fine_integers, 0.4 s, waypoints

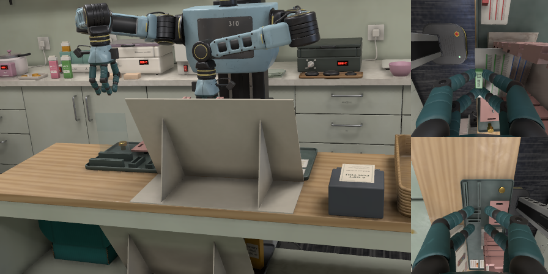R 493 -277 234, 0 0 -100, -100 -1 0, 16, tips 19 -16 131, 19 16 131, -19 16 131, -19 -17 131. L 342 -9 99, 5 -2 -100, 100 -1 5, 6, tips 18 10 130, 19 -12 130, -19 -4 130, -19 5 130. Base. Camera 1896 513 555, -90 -31 -30, -30 95 -7
49251,-27717,23353,-22290,22113,34,1627,1867,-1624,13064,1857,1622,13105,-1857,1614,13066,-1857,-1658,13104,34198,-893,9883,21980,21821,313,612,1820,1030,12981,1857,-1203,13049,-1857,-399,13029,-1857,545,12984,0,0,0

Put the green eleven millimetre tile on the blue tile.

49345,-27765,23302,-22291,22114,34,1682,1868,-1679,13070,1857,1611,13109,-1857,1660,13067,-1857,-1734,13034,34279,-950,10045,22076,21883,79,0,1851,-1198,11750,1857,2294,10656,-1857,2945,10431,-1857,-2694,10541,15,-28,-5
